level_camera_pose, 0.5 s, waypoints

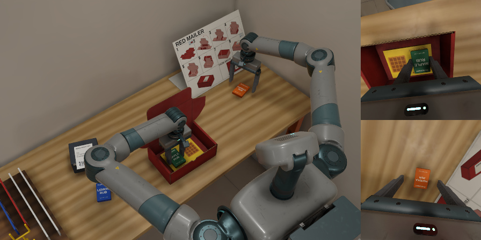R 307 1357 1346, 0 100 -1, -81 0 59, 116. L -19 1373 925, 0 100 0, -80 0 -60, 56. Base. Camera 1413, 0 77 64, 100 0 0
R577839587500600499419500559116 L495843481500600500420500440056 B500500500

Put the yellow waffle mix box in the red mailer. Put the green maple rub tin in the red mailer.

R576841588500600500419500559116 L495843481500600500420500440053
